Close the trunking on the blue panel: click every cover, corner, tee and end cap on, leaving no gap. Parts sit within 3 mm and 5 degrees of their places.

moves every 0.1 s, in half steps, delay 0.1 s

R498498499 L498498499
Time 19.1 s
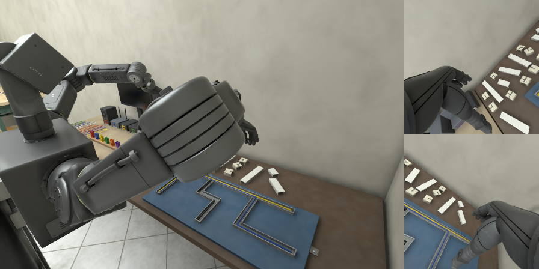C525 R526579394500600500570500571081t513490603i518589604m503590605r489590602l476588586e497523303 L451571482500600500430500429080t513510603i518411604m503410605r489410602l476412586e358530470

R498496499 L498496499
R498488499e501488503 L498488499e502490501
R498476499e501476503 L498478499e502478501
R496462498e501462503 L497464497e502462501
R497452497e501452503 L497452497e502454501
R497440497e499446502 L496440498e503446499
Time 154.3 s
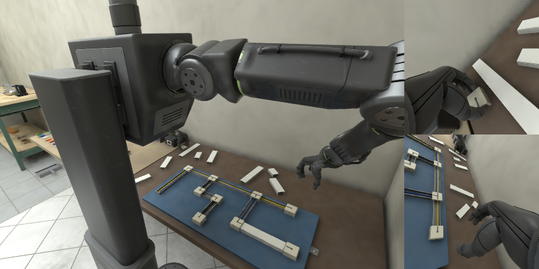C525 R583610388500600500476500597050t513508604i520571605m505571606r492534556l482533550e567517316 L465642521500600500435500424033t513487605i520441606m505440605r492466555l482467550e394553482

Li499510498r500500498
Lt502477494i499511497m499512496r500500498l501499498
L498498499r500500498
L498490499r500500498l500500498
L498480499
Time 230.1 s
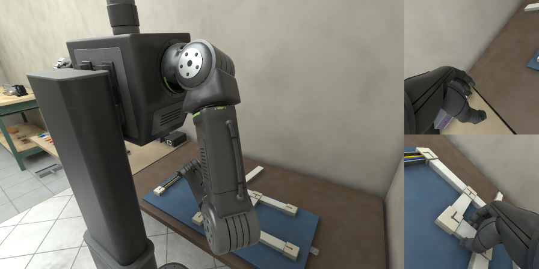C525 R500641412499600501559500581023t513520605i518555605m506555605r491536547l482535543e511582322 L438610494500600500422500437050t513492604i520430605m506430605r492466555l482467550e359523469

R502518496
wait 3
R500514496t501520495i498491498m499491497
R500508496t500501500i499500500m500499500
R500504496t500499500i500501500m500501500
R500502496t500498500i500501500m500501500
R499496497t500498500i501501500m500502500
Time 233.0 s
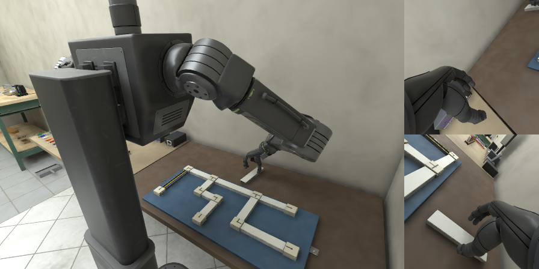C525 R552637448499600500431500572050t513508605i520571606m505571605r492534555l482533550e563561367 L438610494500600500422500437050t513492604i520430605m506430605r492466555l482467550e359522469

hold
hold
R501516498t500502500i500498500m500497500
R501530498501502498500t500504500i500495500m500495500
R501534498m500495500
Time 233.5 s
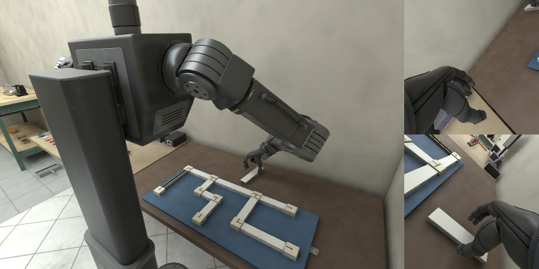C525 R552639448500600500429500571049t513508605i520570606m505569605r492534555l482533550e562562368 L438610494500600500422500437050t513492604i520430605m506430605r492466555l482467550e359523469

R501528498t500504500i500495500m500495500
Rt500504500i500495500m500495500
Rt500504500i500494500m500495500
Rt499504500i500494500m500495500
Rt499505500i500494500m500495500
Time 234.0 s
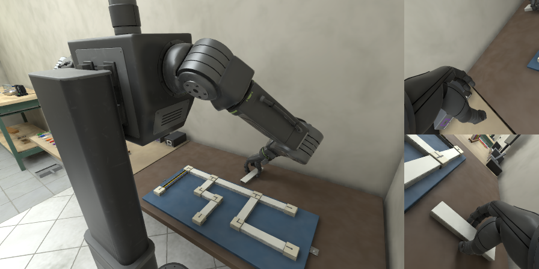C525 R552644448500600500430500571036t513514605i520563606m505562605r492534555l482533550e560564369 L438610494500600500422500437050t513492604i520430605m506430605r492466555l482467550e359522469

Rt500505500i500494500m500495500
Rt500505500i500494500m500495500
Rt500501500m500495500
R499500497t500506499i500497499m500498499
Rt501515497i499494498m500495498r500500498l500500499
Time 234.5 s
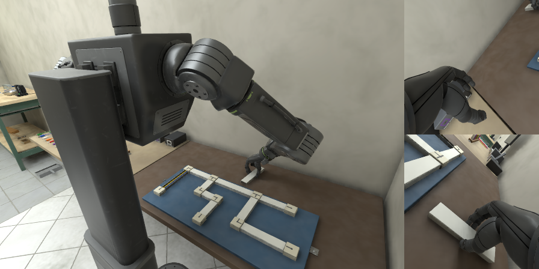C525 R552644448500600500430500571026t512516605i520556606m505556606r492534555l482533550e560564369 L438610494500600500422500437050t513492604i520430605m506430605r492466555l482467550e359522469

Rt502524493i498490497m500492496l500500498
Rt503525492i498489496m500490496r500500497
R499494497t503525492i498487496m499489496l501500498
R499486497r500500498l501500498
R501472498t502523493r500500498
R501460498r500500498l500500498
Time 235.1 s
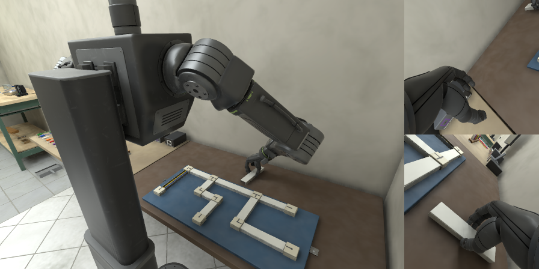C525 R552643448500600500430500571024t512520605i520556606m505556605r492533552l483533547e561564369 L438610494500600500422500437050t513492604i520430605m506430605r492466555l482467550e359523469

R484452498e522474488
R457450495500496500500r500500498l500500498
R419458492500494500500
R384474488499494502500
R358488487499494502500r500501498l500501499
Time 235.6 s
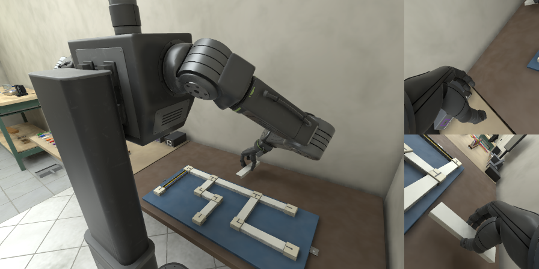C525 R544634447501600500429501570024t512519605i520556606m505556605r492533549l482533544e565559366 L438610494500600500422500437050t513492604i520430605m506430605r492466555l482467550e359522469

R348496486499492502500
R344498485502492501500
R346498486502492501500
R346498486505492504500
R346498486505492509500
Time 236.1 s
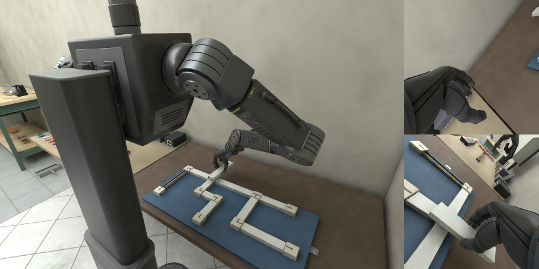C525 R512633445501600500425500566024t512519605i520556606m505556605r492534548l482534543e561564367 L438610494500600500422500437050t513492604i520430605m506430605r492466555l482467550e359523469

R346498484507492509500
R346498484508492512500
R353498484509492510500
R361498485509494510500
R378502486509494510500
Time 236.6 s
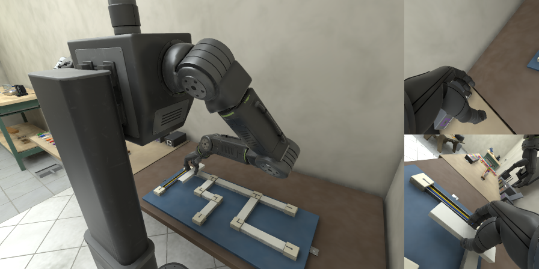C525 R476633441493600506421491561024t512519605i520556606m505556605r492534548l482534543e545577370 L438610494500600500422500437050t513492604i520430605m506430605r492466555l482467550e359523469

R402508490
R434510492504496506500
R466506494503498503500
hold
hold
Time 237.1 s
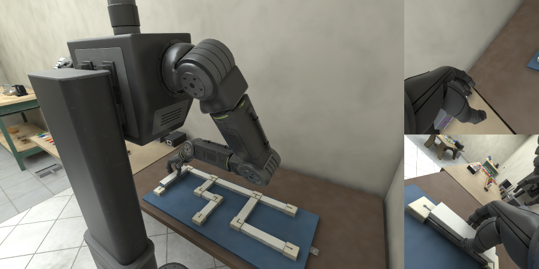C525 R462634440489599508420486559024t512519605i520556606m505556605r492534548l482534543e537582371 L438610494500600500422500437050t513492604i520430605m506430605r492466555l482467550e359523469

hold
R505508498496500505500
R506514500492500508500
R510514502492500508500
R507508503
R504508500503500497500
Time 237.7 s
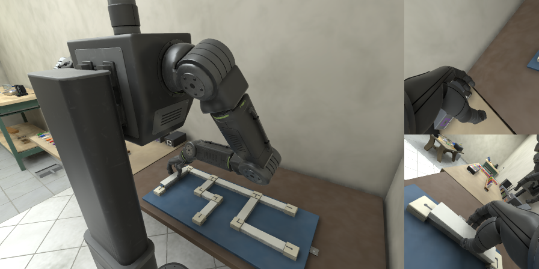C525 R463636441485599505421485559024t512519605i520556606m505556605r492534548l482534543e538581373 L438610494500600500422500437050t513492604i520430605m506430605r492466555l482467550e359523469

R499510497509500493500
R494510498508500490500
R491506501503500493500
R490504502493500486500
R492504503486500481500
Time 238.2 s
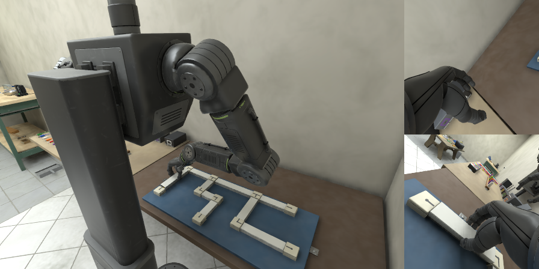C525 R462638441490599508420487559024t512519605i520556606m505556605r492534548l482534543e535582372 L438610494500600500422500437050t513492604i520430605m506430605r492466555l482467550e359523469

R496504500486500481500
R498504499
R501502498496500494500
R502500496
hold
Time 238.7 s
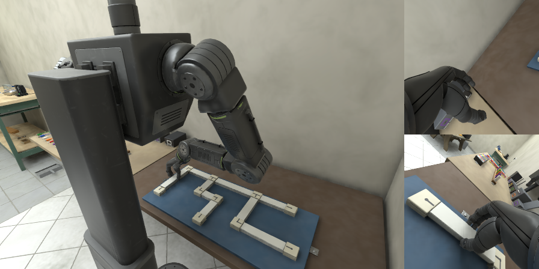C525 R462639441499600501419499559024t512519605i519555606m505556605r492534548l482534543e533583376 L438610494500600500422500437050t513492604i520430605m506430605r492466555l482467550e359523469

Rt501524492r500501499l500501499
hold
R501500498t502528490i499485495m500487494
R501508498t503534486i498482493m500484492r499501500
R499514497t503535485i498481493m500483492
R500518496
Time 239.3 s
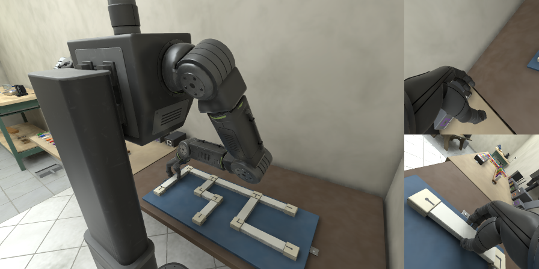C525 R462640441500600501419499559023t512520605i520555606m505556605r492535547l482535543e533583376 L438610494500600500422500437050t513492604i520430605m506430605r492466555l482467550e359523469

R500518496
R502518496
R502520496t504535485
R500518496
hold
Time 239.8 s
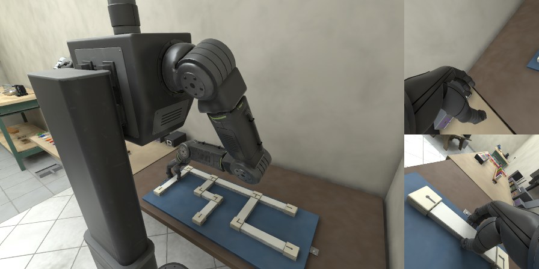C525 R462642441500600501420499559023t512519604i521554605m506554604r491536547l482535543e532583376 L438610494500600500422500437050t513492604i520430605m506430605r492466555l482467550e359523469

hold
R502514494t503528490i497487495m499488495
R502508494t501510498i499495499m500496499
R502506494t500499500i500501500m500501500
R502502496t500499500i501501500m500501500
R502498496t500498500i500502500m500502500
R502488496t500498500i500502500m500502500
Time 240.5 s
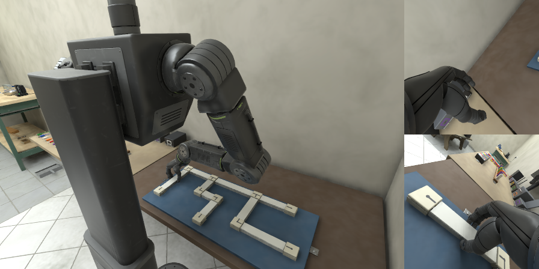C525 R462642441500600501419499559028t512516604i521556605m506557604r491536547l482535543e532583376 L438610494500600500422500437050t513492604i520430605m506430605r492466555l482467550e359523469

R502470496t500496500i500506500m500506500r500500501l500499501
R502446496t500492500i500512500m500512500r500499504
R507416494t501488500i499516500m500516501r500499503l500498504
R517392490i499514500m500513501r500499506l500499503
R549394475i499508500m499508500l501499505
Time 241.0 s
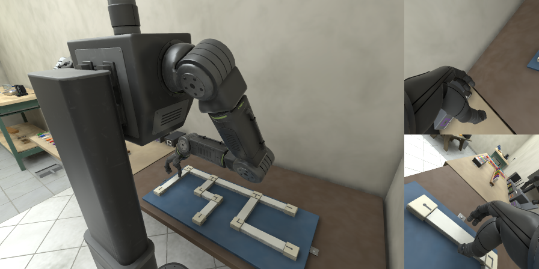C525 R463629441500600501419499559054t513506604i520572605m506572605r491534551l481533546e536581376 L438610494500600500422500437050t513492604i520430605m506430605r492466555l482467550e359523469

R584410459r500499504
R614436446t500499500r500500502l501499503
R629456439498500499500
R637468436l500500501
R637472436
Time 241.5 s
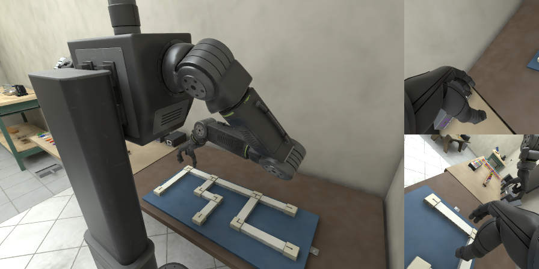C525 R485615431500600501420499559060t513503604i520575605m505576605r491534555l482532550e555571363 L438610494500600500422500437050t513492604i520430605m506430605r492466555l482467550e359523469

R632474438
R622476442
R602480452
R578484463
R548490479
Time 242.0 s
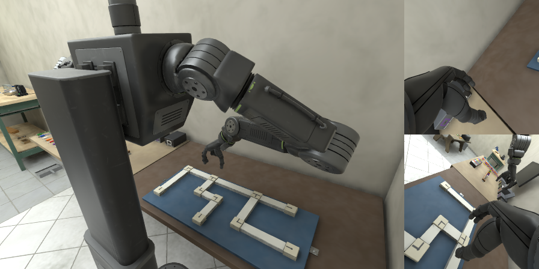C525 R509610420500600501420499559060t513503604i520575605m505576605r491534555l482533550e568554345 L438610494500600500422500437050t513492604i520430605m506430605r492466555l482467550e359523469

hold
R506498496
hold
hold
hold
